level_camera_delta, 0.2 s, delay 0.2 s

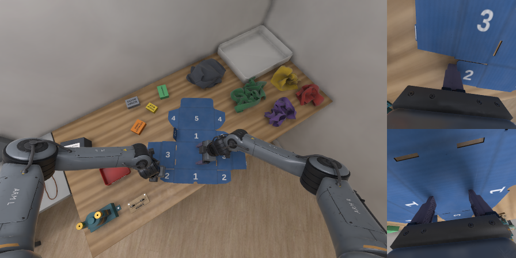R 29 880 197, -47 88 1, -2 0 -100, 79. L -180 888 99, 0 100 0, 100 0 -3, 0. Base. Head 0 69. Camera 900, 0 93 36, 100 0 0

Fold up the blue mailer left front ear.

R500511497499500500501 L502483498498500474500 B500500500
